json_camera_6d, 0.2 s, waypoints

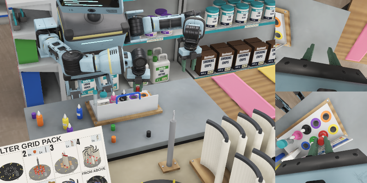R 0 -12 1866, -3 69 72, 100 1 3, 20. L 269 -123 1961, -2 83 55, 94 -18 30, 45. Base. Camera 1142, 2 -83 -55
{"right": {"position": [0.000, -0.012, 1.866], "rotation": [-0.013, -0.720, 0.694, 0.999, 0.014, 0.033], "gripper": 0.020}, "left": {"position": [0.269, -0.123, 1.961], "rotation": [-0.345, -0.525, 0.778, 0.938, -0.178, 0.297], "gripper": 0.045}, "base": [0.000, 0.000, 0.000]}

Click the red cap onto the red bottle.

{"right": {"position": [0.004, -0.008, 1.866], "rotation": [-0.007, -0.718, 0.697, 1.000, 0.015, 0.025], "gripper": 0.014}, "left": {"position": [0.268, -0.123, 1.960], "rotation": [-0.345, -0.525, 0.778, 0.938, -0.177, 0.297], "gripper": 0.045}, "base": [-0.001, 0.000, 0.000]}
